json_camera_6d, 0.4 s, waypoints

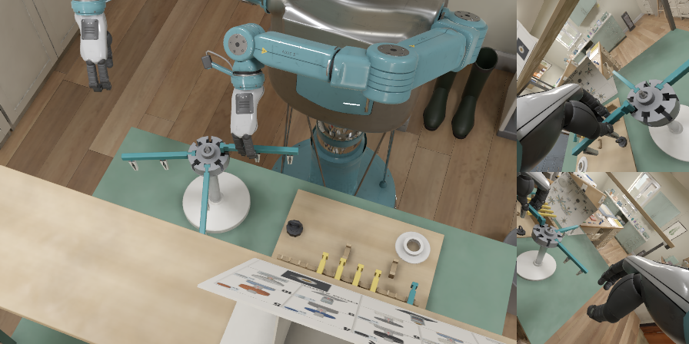R -318 -206 1367, 2 51 86, -4 86 -51, 44, tips 15 17 124, 22 76 125, 4 76 125. L -24 -54 1355, 10 56 82, 4 -83 56, 7, tips 14 -36 125, 22 -58 127, 2 -59 128. Base. Camera 1400, -2 -51 -86
{"right": {"position": [-0.318, -0.206, 1.367], "rotation": [0.999, 0.025, -0.040, -0.042, 0.861, -0.507], "gripper": 0.044, "thumb": [0.015, 0.017, 0.124], "index": [0.022, 0.076, 0.125], "middle": [0.004, 0.076, 0.125]}, "left": {"position": [-0.024, -0.054, 1.355], "rotation": [-0.994, 0.021, 0.109, 0.044, -0.826, 0.561], "gripper": 0.007, "thumb": [0.014, -0.036, 0.125], "index": [0.022, -0.058, 0.127], "middle": [0.002, -0.059, 0.128]}, "base": [0.000, 0.000, 0.000]}

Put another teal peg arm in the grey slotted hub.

{"right": {"position": [-0.318, -0.206, 1.368], "rotation": [0.999, 0.028, -0.043, -0.046, 0.861, -0.506], "gripper": 0.044, "thumb": [0.015, 0.017, 0.124], "index": [0.022, 0.075, 0.125], "middle": [0.004, 0.076, 0.125]}, "left": {"position": [-0.024, -0.048, 1.366], "rotation": [-0.992, 0.077, 0.101, 0.002, -0.788, 0.615], "gripper": 0.000, "thumb": [0.014, -0.048, 0.122], "index": [0.021, -0.052, 0.126], "middle": [0.003, -0.056, 0.125]}, "base": [0.000, 0.000, 0.001]}
